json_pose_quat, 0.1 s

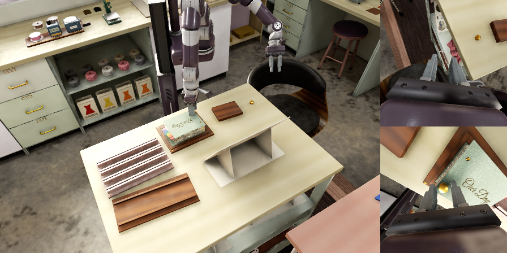R -49 -518 79, 0 1 -100, -38 -93 -1, 34. L 435 -323 105, -11 -66 -74, -99 17 -1, 30. Base. Camera -157 -1487 1011, 6 68 -73, 99 -15 -6
{"right": {"position": [-0.049, -0.518, 0.079], "rotation": [0.005, -0.981, 0.193, 0.002], "gripper": 0.034}, "left": {"position": [0.435, -0.323, 0.105], "rotation": [0.271, 0.599, -0.716, 0.235], "gripper": 0.030}, "base": [0.000, 0.000, 0.000]}

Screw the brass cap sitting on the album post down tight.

{"right": {"rotation": [0.005, -0.998, -0.058, -0.002]}}
